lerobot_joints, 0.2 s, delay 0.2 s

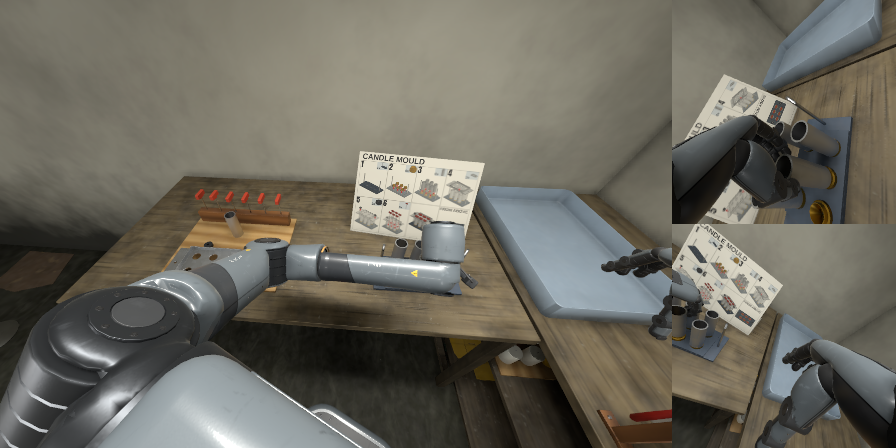R joints 2 89 6 130 73 -66 36, 515 -329 297, 0 -1 -100, 99 15 -1, 96, tips 17 -13 122, 29 106 123, 6 107 125, -18 107 121. L joints 47 25 -61 102 14 -86 52, 574 -18 137, 9 23 -97, -95 30 -2, 31, tips 18 -22 124, 26 -70 125, 6 -69 125, -14 -43 56. Torso joints 629. Base. Head 27 45. Camera 123 37 647, 63 32 -70, 46 -89 0
{"right_j1.pos": 1.7, "right_j2.pos": 89.4, "right_j3.pos": 5.7, "right_j4.pos": 130.0, "right_j5.pos": 73.4, "right_j6.pos": -65.5, "right_j7.pos": 35.5, "right_grip.pos": 100, "right_thumb_x.pos": 16.9, "right_thumb_y.pos": -12.7, "right_thumb_z.pos": 121.9, "right_index_x.pos": 29.1, "right_index_y.pos": 106.0, "right_index_z.pos": 123.5, "right_middle_x.pos": 5.6, "right_middle_y.pos": 107.1, "right_middle_z.pos": 124.6, "right_ring_x.pos": -18.0, "right_ring_y.pos": 106.9, "right_ring_z.pos": 121.1, "left_j1.pos": 46.7, "left_j2.pos": 25.1, "left_j3.pos": -61.1, "left_j4.pos": 102.4, "left_j5.pos": 14.2, "left_j6.pos": -86.3, "left_j7.pos": 51.6, "left_grip.pos": 33, "left_thumb_x.pos": 17.7, "left_thumb_y.pos": -22.1, "left_thumb_z.pos": 123.6, "left_index_x.pos": 25.6, "left_index_y.pos": -70.3, "left_index_z.pos": 125.0, "left_middle_x.pos": 5.6, "left_middle_y.pos": -69.5, "left_middle_z.pos": 124.6, "left_ring_x.pos": -13.6, "left_ring_y.pos": -43.0, "left_ring_z.pos": 56.4, "t1.pos": 628.6, "forward.pos": 0.0, "left.pos": 0.0, "turn_left.pos": 0.0, "pan.pos": 27.1, "tilt.pos": 44.6}

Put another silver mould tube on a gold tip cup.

{"right_j1.pos": 1.7, "right_j2.pos": 89.4, "right_j3.pos": 5.8, "right_j4.pos": 130.1, "right_j5.pos": 73.4, "right_j6.pos": -65.6, "right_j7.pos": 35.6, "right_grip.pos": 100, "right_thumb_x.pos": 16.8, "right_thumb_y.pos": -12.7, "right_thumb_z.pos": 121.9, "right_index_x.pos": 29.1, "right_index_y.pos": 105.9, "right_index_z.pos": 123.5, "right_middle_x.pos": 5.6, "right_middle_y.pos": 107.0, "right_middle_z.pos": 124.6, "right_ring_x.pos": -18.0, "right_ring_y.pos": 106.8, "right_ring_z.pos": 121.1, "left_j1.pos": 45.6, "left_j2.pos": 25.0, "left_j3.pos": -61.9, "left_j4.pos": 101.4, "left_j5.pos": 13.0, "left_j6.pos": -84.6, "left_j7.pos": 52.2, "left_grip.pos": 17, "left_thumb_x.pos": 17.7, "left_thumb_y.pos": -41.1, "left_thumb_z.pos": 119.6, "left_index_x.pos": 24.7, "left_index_y.pos": -59.9, "left_index_z.pos": 122.7, "left_middle_x.pos": 5.6, "left_middle_y.pos": -60.4, "left_middle_z.pos": 121.7, "left_ring_x.pos": -13.5, "left_ring_y.pos": -43.1, "left_ring_z.pos": 56.4, "t1.pos": 628.7, "forward.pos": 0.0, "left.pos": 0.1, "turn_left.pos": 0.0, "pan.pos": 27.0, "tilt.pos": 44.6}
